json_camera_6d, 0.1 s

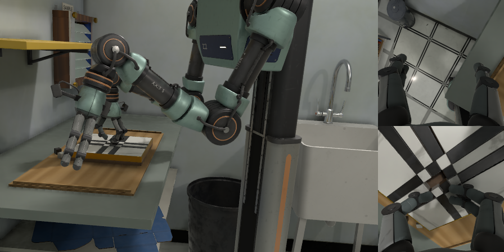R -290 54 1266, -6 97 22, 84 17 -52, 28, tips 0 -23 129, 12 22 131, -12 22 131. L -248 61 723, -34 94 -6, -37 -7 92, 126, tips 0 75 145, 12 -74 147, -12 -74 147. Base. Camera 410, 6 -97 -22
{"right": {"position": [-0.290, 0.054, 1.266], "rotation": [0.544, -0.156, 0.824, 0.837, 0.168, -0.521], "gripper": 0.028, "thumb": [0.000, -0.023, 0.129], "index": [0.012, 0.022, 0.131], "middle": [-0.012, 0.022, 0.131]}, "left": {"position": [-0.248, 0.061, 0.723], "rotation": [-0.864, -0.337, -0.375, -0.373, -0.073, 0.925], "gripper": 0.126, "thumb": [0.000, 0.075, 0.145], "index": [0.012, -0.074, 0.147], "middle": [-0.012, -0.074, 0.147]}, "base": [0.000, 0.000, 0.000]}

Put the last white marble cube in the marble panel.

{"right": {"position": [-0.310, 0.055, 1.255], "rotation": [0.674, -0.121, 0.728, 0.735, 0.197, -0.648], "gripper": 0.028, "thumb": [0.000, -0.023, 0.129], "index": [0.012, 0.022, 0.131], "middle": [-0.012, 0.022, 0.131]}, "left": {"position": [-0.248, 0.060, 0.723], "rotation": [-0.864, -0.336, -0.375, -0.373, -0.072, 0.925], "gripper": 0.126, "thumb": [0.000, 0.075, 0.145], "index": [0.012, -0.074, 0.147], "middle": [-0.012, -0.074, 0.147]}, "base": [0.000, 0.000, 0.000]}
